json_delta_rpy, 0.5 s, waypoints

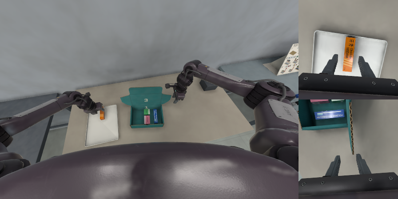R 499 -208 166, 0 7 -100, 100 0 0, 40. L 477 376 72, 20 5 -98, 23 -97 0, 52. Base. Camera 125 -2 791, 52 -3 -85, -5 -100 0

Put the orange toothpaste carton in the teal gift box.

{"right": {"position": {"x": -0.2, "y": -0.2, "z": 0.1}}, "left": {"position": {"x": 1.5, "y": -0.9, "z": -25.3}, "rotation": {"roll": 0.0, "pitch": 0.0, "yaw": -1.2}}, "base": {"forward": 0.0, "left": 0.1, "turn_left": 0.0}}
